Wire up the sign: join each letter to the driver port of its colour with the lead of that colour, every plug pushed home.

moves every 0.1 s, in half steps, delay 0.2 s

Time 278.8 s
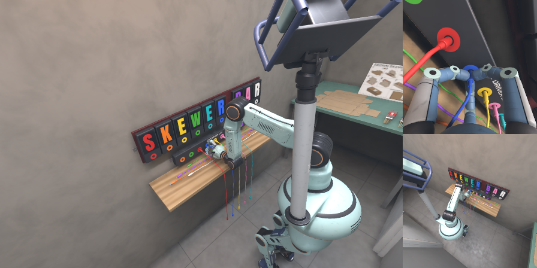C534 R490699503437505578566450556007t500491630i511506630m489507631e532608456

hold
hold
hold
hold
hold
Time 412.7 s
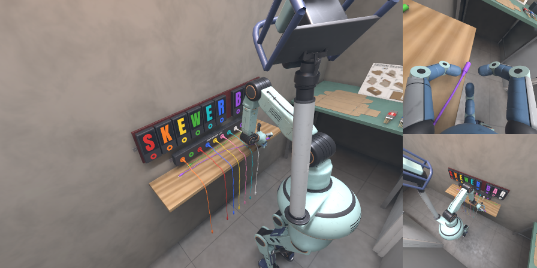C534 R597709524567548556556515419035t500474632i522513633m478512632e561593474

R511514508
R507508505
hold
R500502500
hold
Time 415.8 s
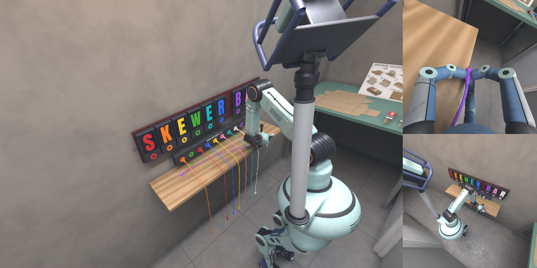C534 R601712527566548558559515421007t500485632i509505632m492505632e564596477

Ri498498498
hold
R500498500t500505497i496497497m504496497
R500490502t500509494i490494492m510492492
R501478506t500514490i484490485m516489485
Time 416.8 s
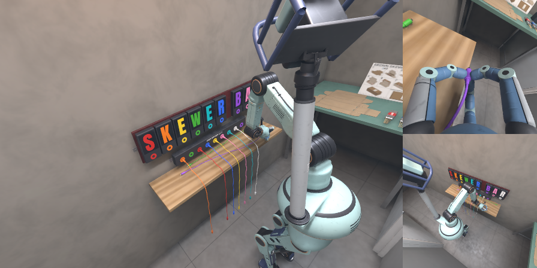C534 R602699532565549558562510422006t500485632i508504632m491505632e568586473

R504400551491486492500
R504402549491486490500
R504402549491484490500
R504404549493482491500
R504402549494482489500
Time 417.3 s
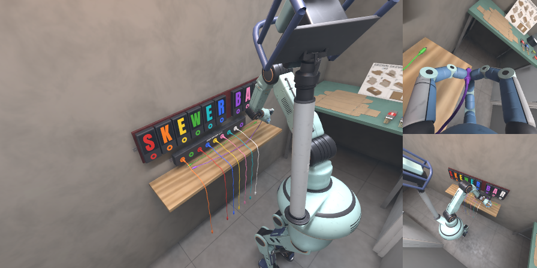C534 R603672546561550562572498431006t500485632i508504632m492505632e577569462

R504402549494482487500
R504402549496480487500
R504402549496480485500
R505402545498480486500
R502402535504482487500
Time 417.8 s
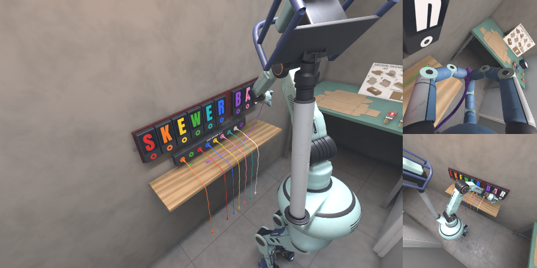C534 R604645560555547569582486445006t500485632i508504632m492505632e584559453

R500398526512484490500m516487484
R500396514517486493500
R499394508523488496500
R499392504525488496500
R499394504525488496500
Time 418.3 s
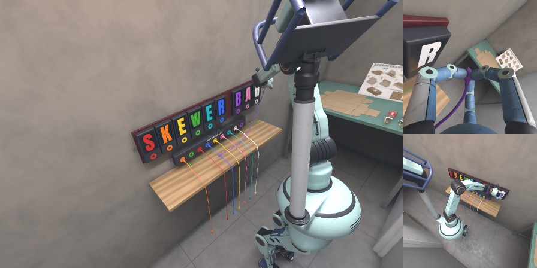C534 R604617568548535581588482456006t500485632i508504632m491504632e589553443

R497396506525490496500
R497392506525490494500
R499394506525490494500i483489484
R499394504525490496500t500516488i482489482m517486482
R499396504523490494500t500518486i480488479m519485479
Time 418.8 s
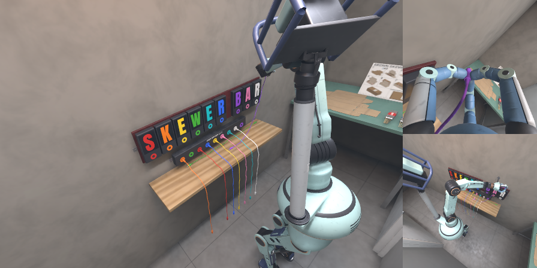C534 R603589569541516590591487461006t500485632i508504632m491504632e592548432

R497404506521492493500t500520484i478486476m522484476
R497416506519492495500t500521483i477486474m523483474
R499434504515494496500
R500448502513496496500
R500456502511496496500
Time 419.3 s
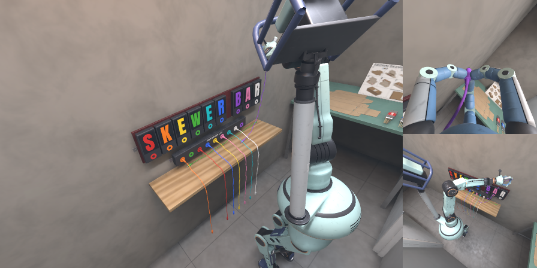C534 R603560571533494594594491467006t500485632i508504632m491504632e593546427

R500460502511496496500t500518486i481487479m519485479
R500460502509498497500t500515489i484489484m516486484
R500460502509498497500
R500462502509496497500
R500464502509496497500
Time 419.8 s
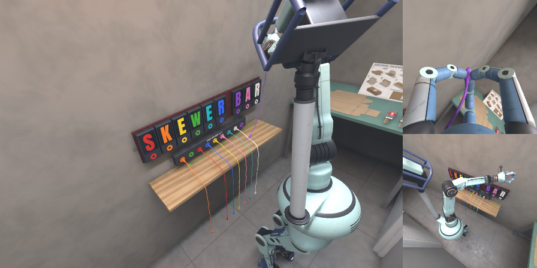C534 R602548571529484594595491469006t500485632i508504632m491504632e594545426

R500466502509498497500
R498474502507498497500
R498484502
R500492500
hold
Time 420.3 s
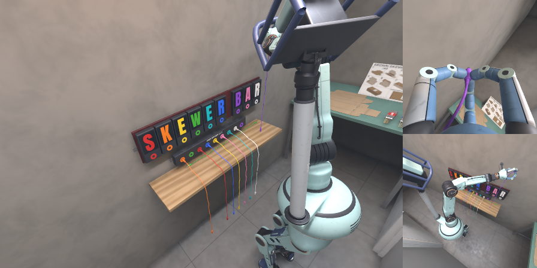C534 R602539572526477594595490471006t500485632i508504632m491504632e594545426

hold
hold
hold
hold
hold
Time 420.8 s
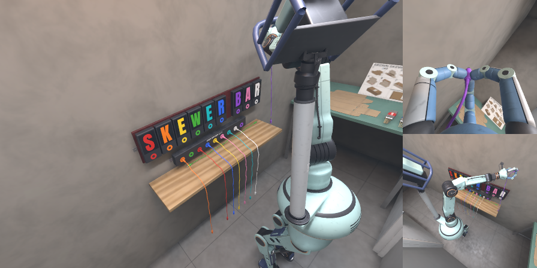C534 R602538572526476594595490471006t500485632i508504632m491504632e594545426

R502498488502502500500
R504498474504506499500
R506498454506512499500
R506500438508516499500t500516488i485489485
R508498428510518500500t500517487i483489483m517485482
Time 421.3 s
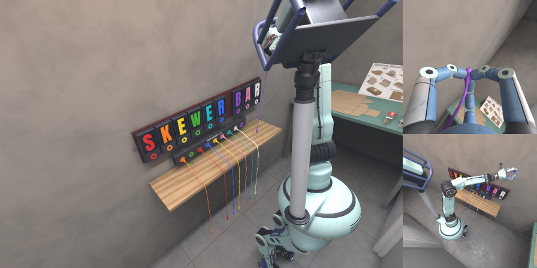C534 R603538569528475593594490469006t500485632i508504632m491504632e594545424

R510498427510520500500t500519485i481488480m519484479
R511500425510520500500t500521483i479487477m521483475
R509500424510520502500t500522482i478486476m522483474
R509498422508522501500
R511498425508524499500
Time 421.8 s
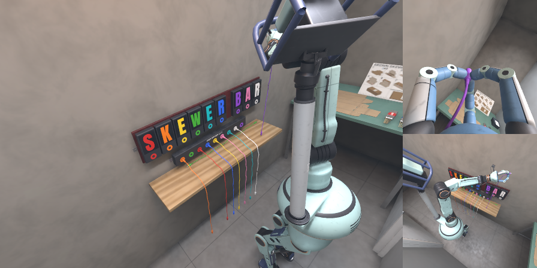C534 R606538548544466583587494451006t500485632i508504632m491504632e595543413

R510498427508524499500
R510498427508522501500
R511498423508522501500
R511496425508524501500
R508498428508524503500
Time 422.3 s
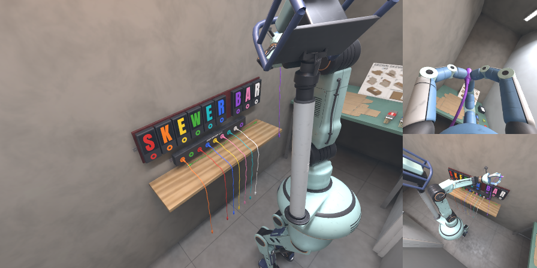C534 R609537526560460570575499434006t500486632i508504632m491505632e598542403

R507506434506522503500
R502524450502518498500
R496546473497510493500
R488574500490502488500
R481594517484496485500
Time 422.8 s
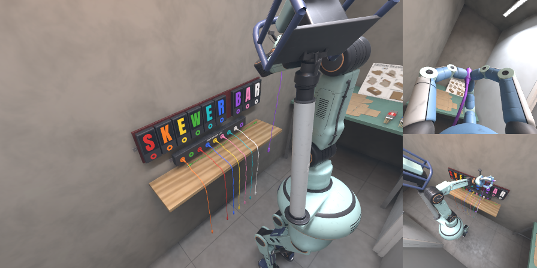C534 R611540509571458556563501422006t500486632i508505632m491505632e602542398

R480604525482492485500t499518486i482488482m519484479
R480606525482492487500i483488482m518484480
R482606525482490487500t499517487i484489484m517485482
R482604525482490489500t499519484i482488481m519484478
R482606525482490489500t499519485i483488482m519484479
